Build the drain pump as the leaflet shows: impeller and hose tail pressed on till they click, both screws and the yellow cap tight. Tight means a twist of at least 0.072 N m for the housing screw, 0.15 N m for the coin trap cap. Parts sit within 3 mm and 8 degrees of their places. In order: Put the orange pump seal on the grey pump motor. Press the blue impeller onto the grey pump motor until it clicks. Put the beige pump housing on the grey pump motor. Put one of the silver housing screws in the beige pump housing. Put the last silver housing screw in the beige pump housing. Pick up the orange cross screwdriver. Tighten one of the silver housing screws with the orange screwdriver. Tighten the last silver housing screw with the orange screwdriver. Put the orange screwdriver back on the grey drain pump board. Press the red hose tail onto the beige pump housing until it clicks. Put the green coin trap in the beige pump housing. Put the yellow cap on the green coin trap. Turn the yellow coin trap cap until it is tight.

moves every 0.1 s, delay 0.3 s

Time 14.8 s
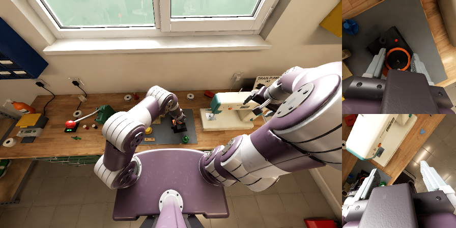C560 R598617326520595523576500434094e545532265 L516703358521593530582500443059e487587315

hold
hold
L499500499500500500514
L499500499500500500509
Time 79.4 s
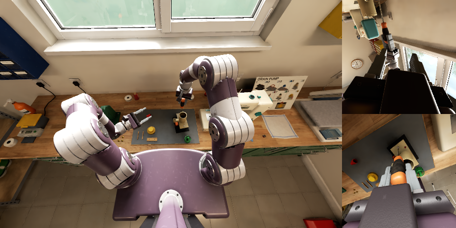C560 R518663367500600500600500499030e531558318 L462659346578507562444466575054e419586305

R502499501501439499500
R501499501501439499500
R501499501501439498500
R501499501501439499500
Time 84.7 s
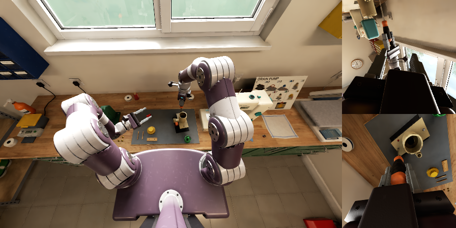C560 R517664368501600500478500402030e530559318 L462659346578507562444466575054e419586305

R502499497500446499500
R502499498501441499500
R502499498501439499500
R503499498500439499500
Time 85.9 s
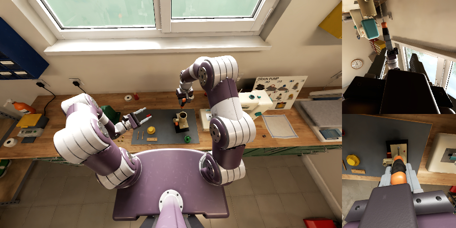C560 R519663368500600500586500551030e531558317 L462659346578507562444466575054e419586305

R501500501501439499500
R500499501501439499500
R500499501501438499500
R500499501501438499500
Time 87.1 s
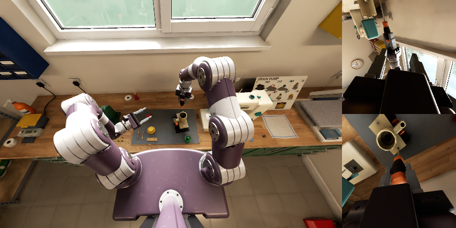C560 R518664370500600499404500527030e531561319 L462659346578507562444466575054e419586305

R503501498500556501500
R502501497500561501500
R502501497500562500500
R502501497500562501500
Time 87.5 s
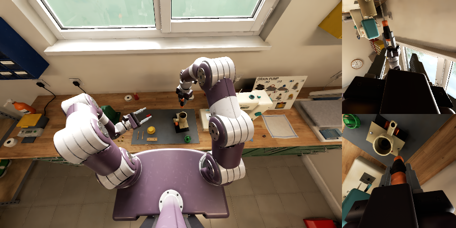C560 R519665370499600500435500576030e531560320 L462659346578507562444466575054e419586305

R502501496499562501500
R501501496499563501500
R501501496499563501500
R500501496499562501500
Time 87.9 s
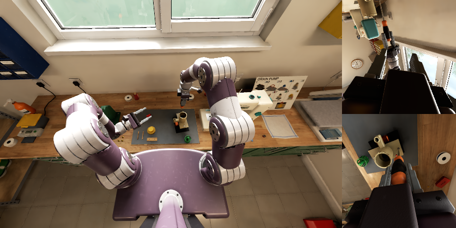C560 R519665369500600500518500598030e532560319 L462659346578507562444466575054e419586305

R500501496499562501500
R499501496499562501500
R499501497499562501500
R499501497499562501500
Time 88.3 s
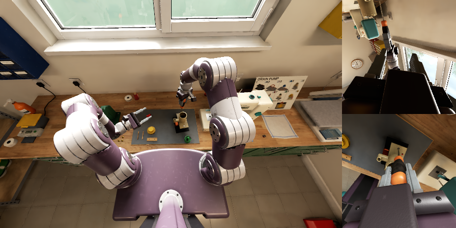C560 R519665368500600501588500548030e531559318 L462659346578507562444466575054e419586305

R500501497499563502500
R500501498499563502500
R499501498499562502500
R499501499499562501500
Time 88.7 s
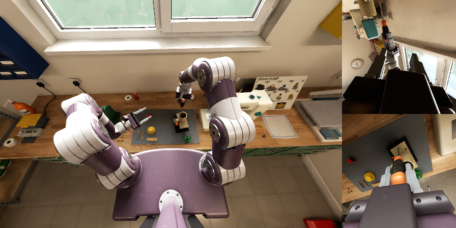C560 R518665368501600501593500462030e531559318 L462659346578507562444466575054e419586305

R500501499499563502500
R500501499499562502500
R500501499499558502500
R500501499499538501500
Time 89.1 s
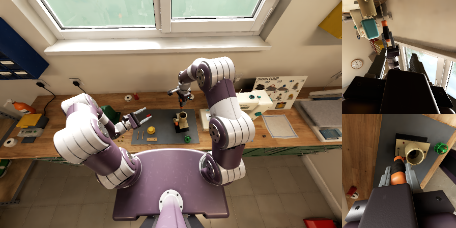C560 R517665368501600501529501404030e530560318 L462659346578507562444466575054e419586305

R501501498499516501500
R501501498
hold
hold
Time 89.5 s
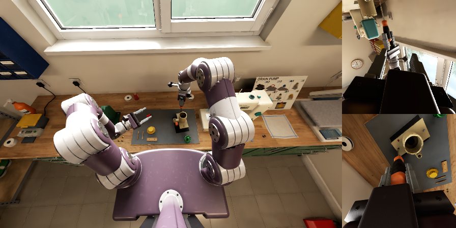C560 R517665369501600501474501403030e530560318 L462659346578507562444466575054e419586305

R501497498499497501500
R501493497499493500500
R500493497499485500500
R500496497500475500500
R501498497501459500500
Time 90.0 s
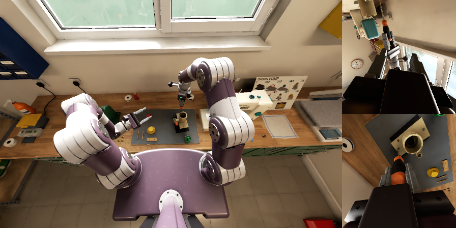C560 R517664369500600500477500403030e530560318 L462659346578507562444466575054e419586305

R502499497501446499500
R502499498500441499500
R502499498500439499500
R503499498500439499500
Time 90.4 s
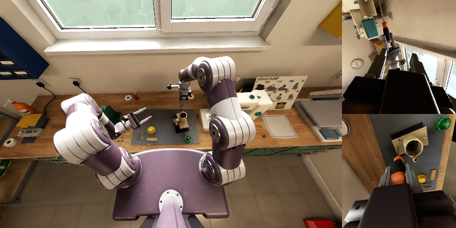C560 R517663368500600500523500403030e531559317 L462659346578507562444466575054e419586305

R504499498501439499500
R503499499500439499500
R503500499500439499500
R503500500500438499500
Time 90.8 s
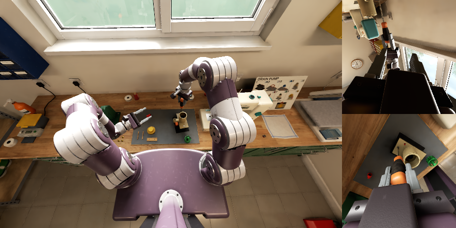C560 R518663367500600500590500456030e531559317 L462659346578507562444466575054e419586305

R503499501501439499500
R502499501501439499500
R502499501501439499500
R502499501501438499500
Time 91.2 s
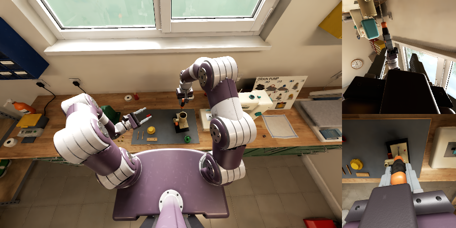C560 R519663368500600500591500542030e531559317 L462659346578507562444466575054e419586305

R501499501501438499500
R500499501501439499500
R500499501501439499500
R499499501501439499500
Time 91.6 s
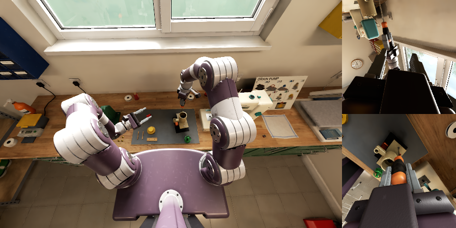C560 R519663369500600500524500597030e532559318 L462659346578507562444466575054e419586305

R499499501501439499500
R499499501501438499500
R499500500500442499500
R499503500500463499500
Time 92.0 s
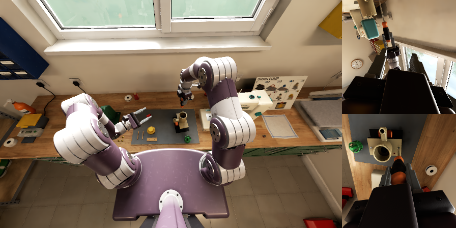C560 R519663369500600500440500580030e531560318 L462659346578507562444466575054e419586305

R500505499500488500500
R501504499500512501500
R502501498501530501500
R503501498501546501500
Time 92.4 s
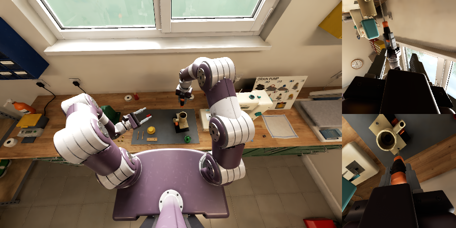C560 R518664370500600499404501527030e531561319 L462659346578507562444466575054e419586305

R503501498500556501500
R502501498499560501500
R502501497500562501500
R502501496500562501500
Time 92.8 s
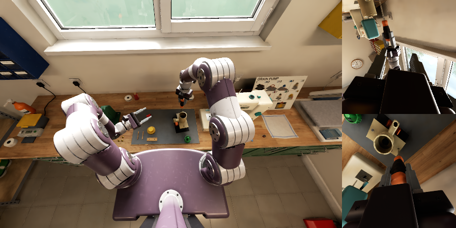C560 R518665370500600500427500569030e531561320 L462659346578507562444466575054e419586306

R502501496500562501500
R501501497499563501500
R501501497499562501500
R500501496499562501500
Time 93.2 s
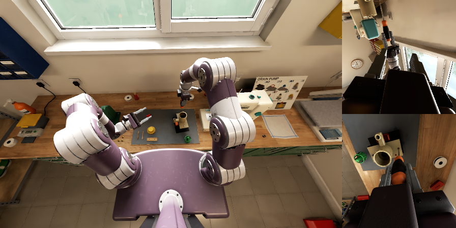C560 R519665369500600500507500600030e531560319 L462659346578507562444466575054e419586305

R500501496499562501500
R500501496499562501500
R499501497499562501500
R499501497499562501500
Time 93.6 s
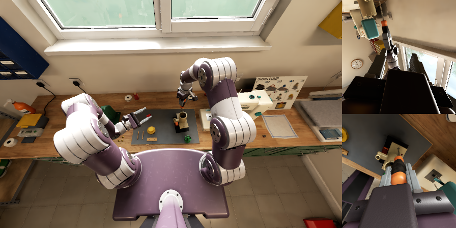C560 R519665368500600501582500557030e531560318 L462659346578507562444466575054e419586305

R499501498499562502500
R500501498499563502500
R499501498499562502500
R499501499499562502500
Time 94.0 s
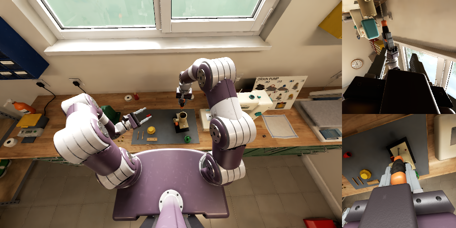C560 R518665368501600501596500473030e531560318 L462659346578507562444466575054e419586305

R500502499499562502500
R500502500499562502500
R500502499499559502500
R501502499499538501500
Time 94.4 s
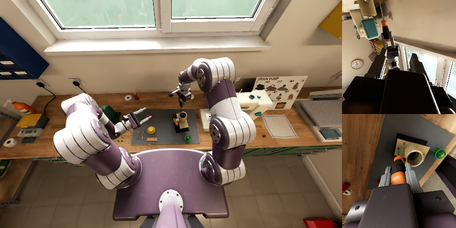C560 R517665368501600501539501408030e530560318 L462659346578507562444466575054e419586305

R501502498499515501500
hold
hold
R501497498499498500500
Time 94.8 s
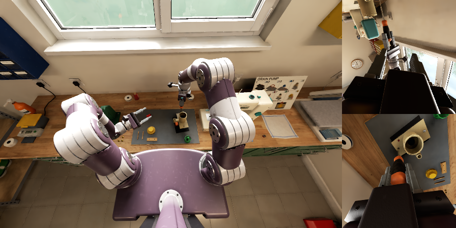C560 R517665369501600501475501403030e530560318 L462659346578507562444466575054e419586305

R501493497499494500500
R501493497499485500500
R501496497500474500500
R501498497500459500500
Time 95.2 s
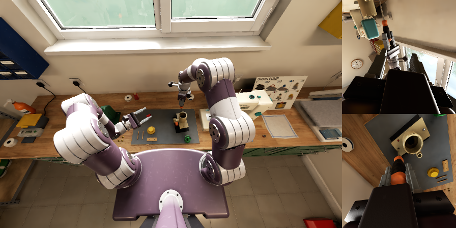C560 R517664369501600500477501403030e530560318 L462659346578507562444466575054e419586305

R501499498500446499500
R502499498500441499500
R502500498500439499500
R503499498501438499500
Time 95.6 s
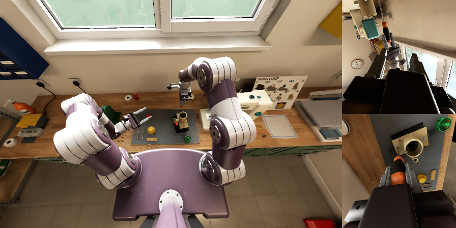C560 R517663368500600500522500403030e530559317 L462659346578507562444466575054e419586305

R503499498501438499500
R504499498500438499500
R504499499500439499500
R503499500500439499500
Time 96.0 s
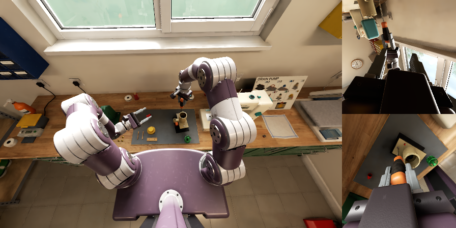C560 R518663367500600500590500456030e531559317 L462659346578507562444466575054e419586305

R502499501501439499500
R502499501501438499500
R502499501501438499500
R502499501500439499500
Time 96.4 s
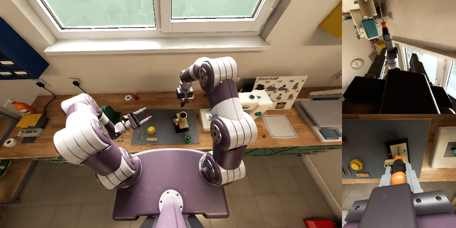C560 R519663368500600500591500542030e531559317 L462659346578507562444466575054e419586305

R501499501500439499500
R500499502501438499500
R500499502501439499500
R499499501501439499500
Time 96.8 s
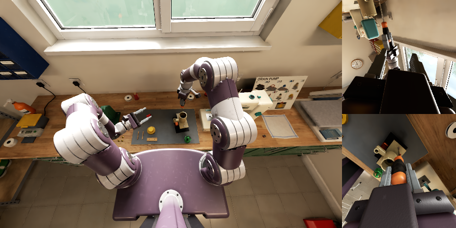C560 R519663369500600499525501597030e532560318 L462659346578507562444466575054e419586305

R499499500501439499500
R499500500501439499500
R499500500501443500500
R499503500500463500500
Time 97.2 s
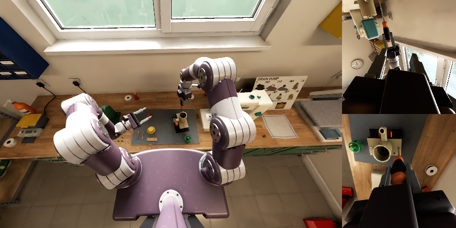C560 R519663370500600500440500580030e531560318 L462659346578507562444466575054e419586305

R500505499500489500500
R501504499500512500500
R502501499501529501500
R503501498500545501500
